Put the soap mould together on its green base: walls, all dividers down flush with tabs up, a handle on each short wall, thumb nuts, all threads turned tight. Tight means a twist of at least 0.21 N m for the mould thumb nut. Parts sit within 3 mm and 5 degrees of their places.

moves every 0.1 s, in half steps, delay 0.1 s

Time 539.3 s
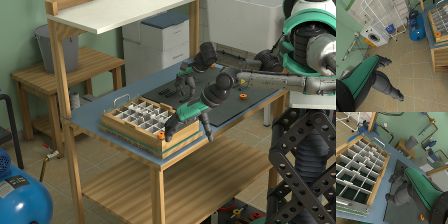C527 R508718710501600502435499576035t515522624i524572625m507572625r490540566l479539559e589700734 L506687576499600500598501478096t515512623i521394624m504394625r487393622l472396602e610633543

R529506607500494500500t500499500i500501500e555500578
R527508609500492500500e558494578
R527508609500492500500e562490573
R527510609500492500500e564484566
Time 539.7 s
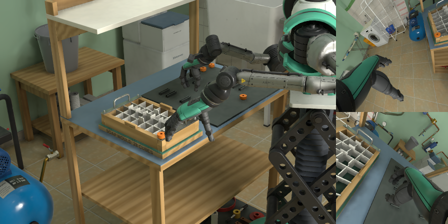C527 R514720732501600501430499572036t515521624i524572625m507572625r490540566l479539559e601700749 L507686577499600500598501478096t515512623i521394624m504394625r487393622l472396602e610633543

R527510609500494500500e564480563
R527510609500494500500e562474559
R527512609500494500500
R527512609500494500500
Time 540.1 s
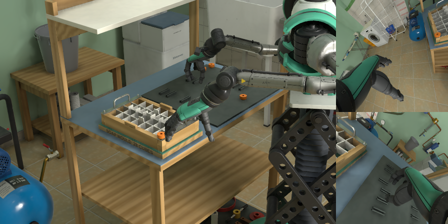C527 R520722754501600501427500568036t515521624i524573625m507572625r490540566l479539559e614697763 L507686577499600500598501478096t515512623i521394624m504394625r487393622l472396602e610633543

R526514607500492500500
R526514607500492500500
R526516607500494500500
R527516609501494501500e545460534
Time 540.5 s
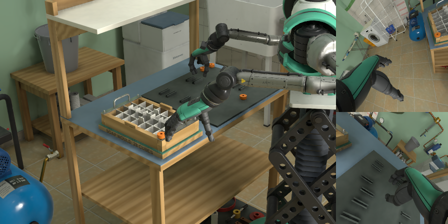C527 R525725777501600500423501564036t515521624i524573625m507572625r490540566l479539559e626690772 L507686577499600500598501478096t515512623i521394624m504394625r487393622l472396602e610633543

R527516609501494501500
R526518607500494500500
R526520607500494500500
R526520607500492500500
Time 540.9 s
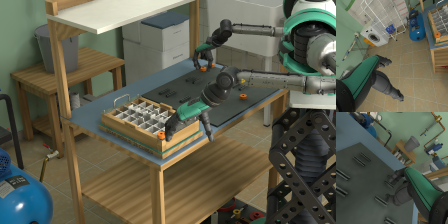C527 R531729799501600500420501561036t515521624i524573625m507572625r490540566l479539559e634682778 L507686577499600500598501478096t515512623i521394624m504394625r487393622l472396602e610633543

R526520607501492501500
R526520607501494501500
R526520607500494500500
R526522607500494500500
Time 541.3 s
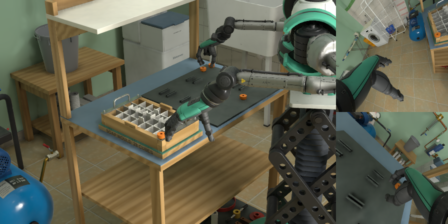C527 R536734822501600500417501556036t515521624i524573625m507572625r490540566l479539559e636677781 L507686577499600500598501478096t515512623i521394624m504394625r487393622l472396602e610633543

R524524606501494501500
R524524600501494501500
R521522592501494501500
R519518575
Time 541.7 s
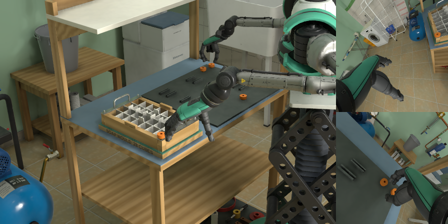C527 R542739843501600500415501552036t515521624i524573625m507572625r490540566l479539559e631674785 L507686577499600500598501478096t515512623i521394624m504394625r487393622l472396602e610633543

R513514555500496500500
R507508530
hold
hold
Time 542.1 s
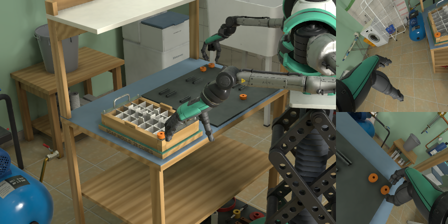C527 R544741853501600499413501550036t515521624i524573625m507572625r490540566l479539559e623674785 L507686577499600500598501478096t515512623i521394624m504394625r487393622l472396602e610633543

hold
R500500500
hold
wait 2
R499514493501500499500
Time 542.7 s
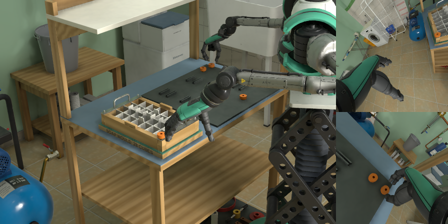C527 R544741853501600500414501550036t515521624i524573625m507572625r490540566l479539559e623674785 L507686577499600500598501478096t515512623i521394624m504394625r487393622l472396602e610633543

R499528490
R497536492
R499530499501502501500
R500518500
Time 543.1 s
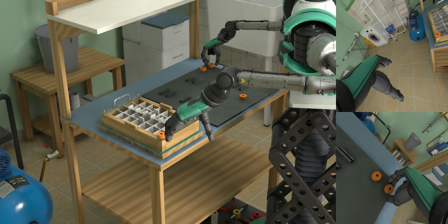C527 R544747852502600501414501550036t515521624i524573625m507572625r490540566l479539559e622676784 L507686577499600500598501478096t515512623i521394624m504394625r487393622l472396602e610633543

hold
hold
hold
Rt500505500i500495500m500495500
hold
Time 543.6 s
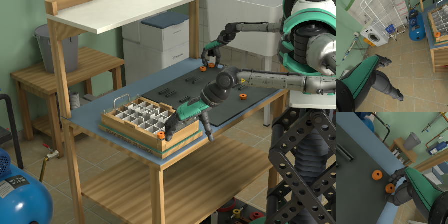C527 R544748852501600501414501551036t515521624i524572625m507572625r490540566l479539559e622677783 L507686577499600500598501478096t515512623i521394624m504394625r487393622l472396602e610633543

Rt500505500i500495500m500495500
Rt500504500i500495500m500495500
Rt500501500i500495500m500495500
Rt500499500i500495500m499500500
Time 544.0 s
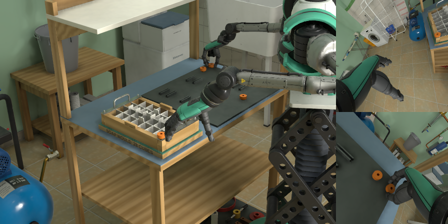C527 R544748852501600501414501551025t515526625i524565625m507566626r490540566l479539559e622677783 L507686577499600500598501478096t515512623i521394624m504394625r487393622l472396602e610633543

Ri500495500
Rt501504499i499500500m500497499
Rt501509498i499499499m500495498r500500499l500500499
Rm500495499r500500497l500500497
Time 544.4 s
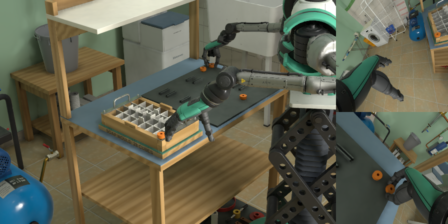C527 R544748852501600501414501551024t515525624i524563626m506565625r490540566l479539559e622677783 L507686577499600500598501478096t515512623i521394624m504394625r487393622l472396602e610633543

R500492500t501509499i500497499
R499478499i500496499r500500497l501500497
R500468500t500509498m500495498r500500497
R501464499l501501498
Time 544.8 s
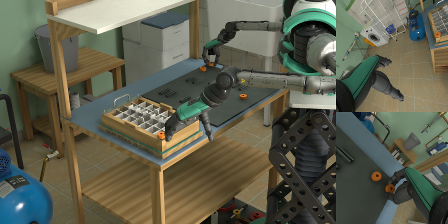C527 R544746852501600501414501551023t515526625i524563625m506565626r490540562l479539556e623676784 L507686577499600500598501478096t515512623i521394624m504394625r487393622l472396602e610633543

R500470500i499496499m500494498r500500497l500501498
R500484500l500500498
Rr500501497l500500498
Rt500510498l500501498
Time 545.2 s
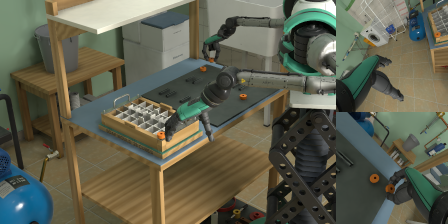C527 R544741852501600501414501551023t515526624i524563625m506565626r490540559l479540553e625674785 L507686577499600500598501478096t515512623i521394624m504394625r487393622l472396602e610633543

hold
R500488500r500501499l500501499
R500468497500498500500i499496499
R499452487500494500500t501511498r500501499
R494450469500486500500t501511497m500493497r499501499
